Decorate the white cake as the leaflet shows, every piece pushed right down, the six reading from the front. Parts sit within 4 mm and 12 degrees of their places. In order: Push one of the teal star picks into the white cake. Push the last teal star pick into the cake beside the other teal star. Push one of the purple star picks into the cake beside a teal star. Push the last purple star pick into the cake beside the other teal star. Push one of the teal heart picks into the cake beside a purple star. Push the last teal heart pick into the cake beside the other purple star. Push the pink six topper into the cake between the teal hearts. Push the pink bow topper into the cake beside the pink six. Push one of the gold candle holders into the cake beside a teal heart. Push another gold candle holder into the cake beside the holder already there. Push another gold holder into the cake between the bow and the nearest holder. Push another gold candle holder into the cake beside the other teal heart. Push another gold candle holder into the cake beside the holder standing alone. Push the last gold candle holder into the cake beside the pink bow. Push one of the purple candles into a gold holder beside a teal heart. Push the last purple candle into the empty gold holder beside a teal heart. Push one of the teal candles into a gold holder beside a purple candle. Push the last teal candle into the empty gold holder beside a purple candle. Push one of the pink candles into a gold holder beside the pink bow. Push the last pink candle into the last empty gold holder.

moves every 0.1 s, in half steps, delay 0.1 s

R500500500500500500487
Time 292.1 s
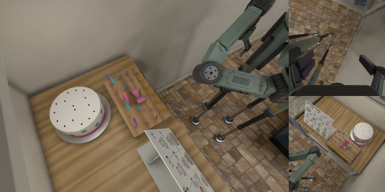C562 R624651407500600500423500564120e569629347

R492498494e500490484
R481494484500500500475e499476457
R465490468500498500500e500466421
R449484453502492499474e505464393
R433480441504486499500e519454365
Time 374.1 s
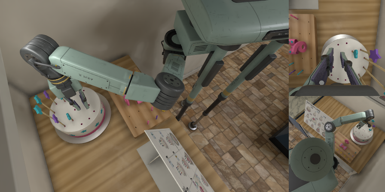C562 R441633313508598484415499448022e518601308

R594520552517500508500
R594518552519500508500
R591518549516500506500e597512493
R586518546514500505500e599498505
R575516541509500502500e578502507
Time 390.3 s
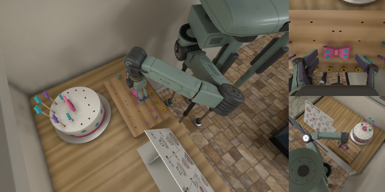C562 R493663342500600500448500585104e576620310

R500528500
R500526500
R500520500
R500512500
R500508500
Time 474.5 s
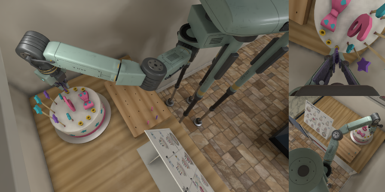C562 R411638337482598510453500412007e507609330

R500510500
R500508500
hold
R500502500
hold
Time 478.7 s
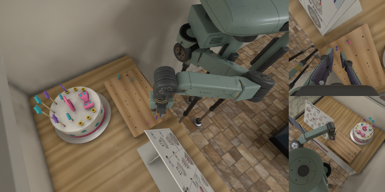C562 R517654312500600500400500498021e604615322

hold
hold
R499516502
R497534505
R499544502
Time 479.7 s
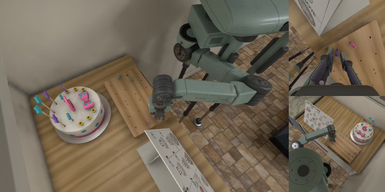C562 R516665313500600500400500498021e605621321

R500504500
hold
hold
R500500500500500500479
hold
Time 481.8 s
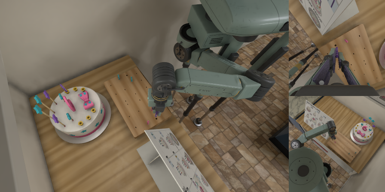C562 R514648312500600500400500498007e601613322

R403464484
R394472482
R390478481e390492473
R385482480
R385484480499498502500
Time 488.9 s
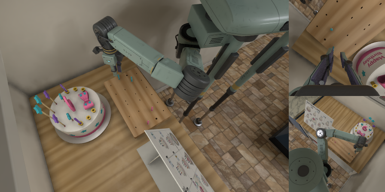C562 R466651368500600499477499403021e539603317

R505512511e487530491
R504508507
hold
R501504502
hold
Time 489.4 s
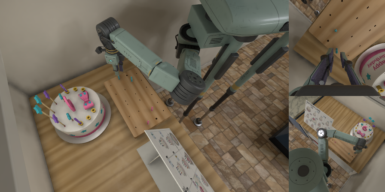C562 R467654370500600500477500403021e537607315

hold
R500500500
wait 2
R502518499
R502534499
R502544499
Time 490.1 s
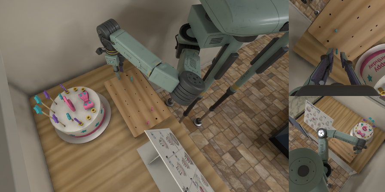C562 R467655371500600500477500403021e537608315

R500546500
R500536500
R501524502
R500512500
R500506500
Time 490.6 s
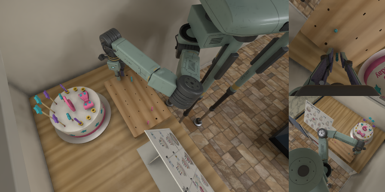C562 R467666371500600500477500403021e537612314

hold
hold
R500500500500500500479
hold
hold
hold
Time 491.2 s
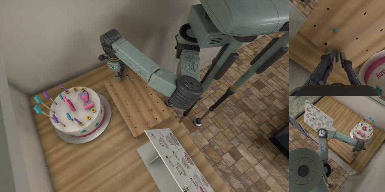C562 R467666371500600500477500403019e537612314

hold
hold
hold
hold
hold
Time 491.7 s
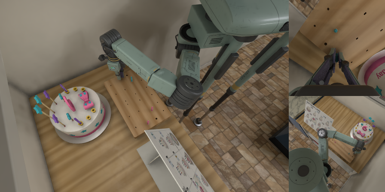C562 R467666371500600500477500403007e537612314

hold
R500486500
R500472500
R502456499
R499448498
R495436497
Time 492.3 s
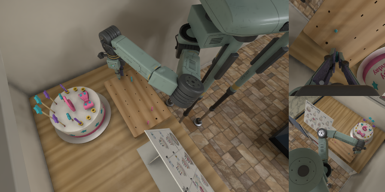C562 R467661371500600500477500403007e537610314

R486434493
R465440478
R443452463
R425462451
R416464445
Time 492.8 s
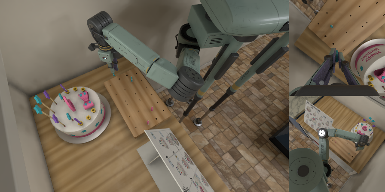C562 R460645366500600501477501403007e534604318

R411462443
R410462441
R413466444
R416468445
R425476451
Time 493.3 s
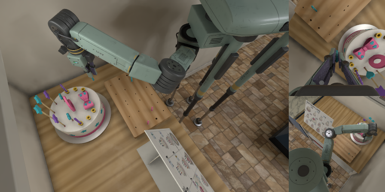C562 R440636353501600501477501403007e519602325

R438486460
R451496469
R465502478
R478506485
R487508491
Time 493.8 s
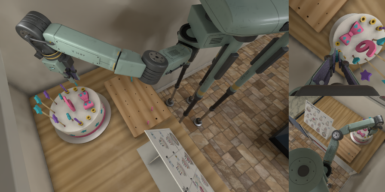C562 R423632342501600501477501403007e507602334

R493506496
R495504497
hold
hold
R500502500
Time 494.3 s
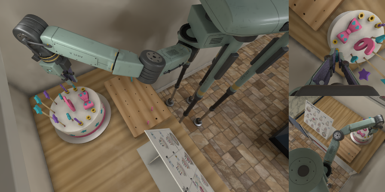C562 R421633341500600500477500403007e505603334

hold
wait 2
R498500501
R494502502
R492506502
R494510502
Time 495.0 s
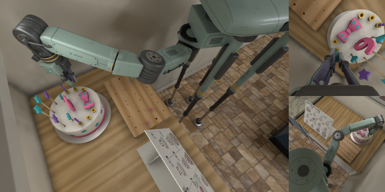C562 R420634341500600500477500403007e505603335

R498510501
R500510500
R500510500
R500510500
R500510500
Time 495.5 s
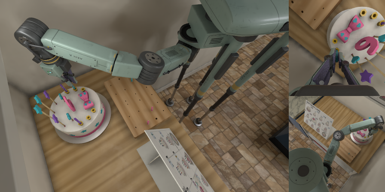C562 R419636341500600500477500403007e504605334

R500510500
R500510500
R500510500
R500508500
hold
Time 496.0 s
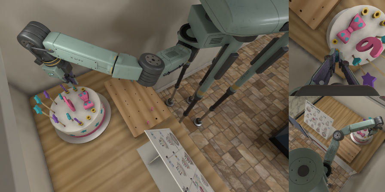C562 R419639341500600500477500403007e505606333

hold
R500500500500500500511
hold
hold
hold
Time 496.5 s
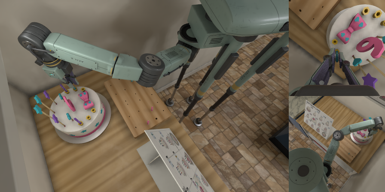C562 R419639341500600500477500403013e505606333

hold
R510494497
R523488494
R544488486
R563498480500502500500
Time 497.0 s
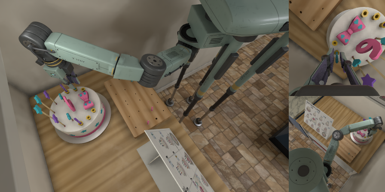C562 R422638340500600500477500403018e507605332

R571506471502512499500
R572510467502526499500
R566508466501534498500
R558508470499536498500
R552508478499538498500
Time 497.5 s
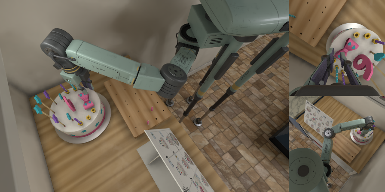C562 R439639333499600500462500408018e524606321

R550508485501538498500
R547508498501538498500
R546510509502538499503
R542510518500536500503
R540510525499536498500e538490494
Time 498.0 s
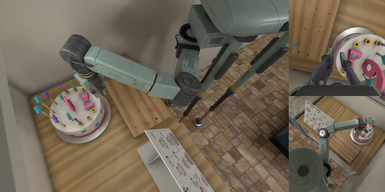C562 R452641331500600500432500426018e536610315

R535510530499536498500e532486498
R531508531501536498500
R529510532502536499500
R529510534502538499500
R528508536500538500500e515502496
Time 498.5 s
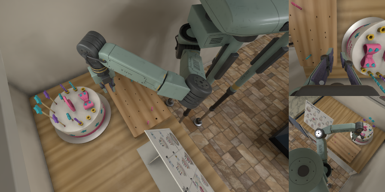C562 R461644338500600500412500453021e544610313

R526508537499536498500e519488501
R528510538501536498500e519484503
R529510540502536499500e514502498
R530510542502538499500
R532512543500538500500
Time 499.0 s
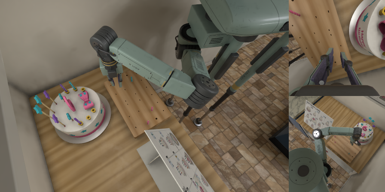C562 R469646348500600500401500485021e548609312

R535512547500536500500
R538512552502536499500
R538514552501530498500
R538516552501524498500
R532514543500514500500
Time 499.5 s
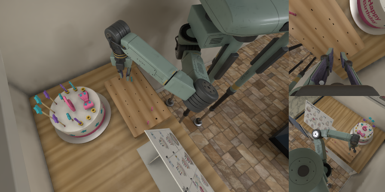C562 R477649359499600500401499515021e549614311

R523514531
R515514519
R509512512501500498500
R504508507
R501506504
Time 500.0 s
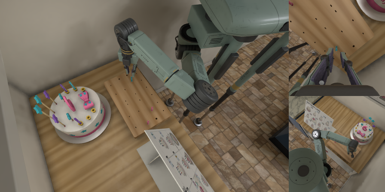C562 R484653368500600500403500524021e550615310

hold
R502502499
hold
hold
R501518502
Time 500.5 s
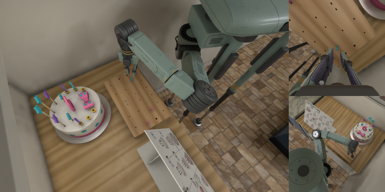C562 R485654369500600500403500524021e550615310

R501534502
R500544500
R500546500
R500536500
R500522500
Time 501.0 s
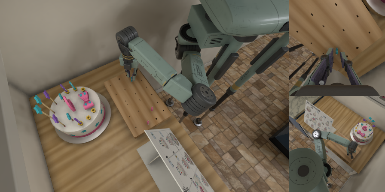C562 R485663369501600500403500524021e550619309

R500512500
R500508500
hold
hold
R500500500500500500479
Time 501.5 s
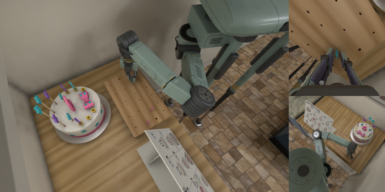C562 R484666369500600500403500524021e550621309

hold
hold
hold
hold
hold
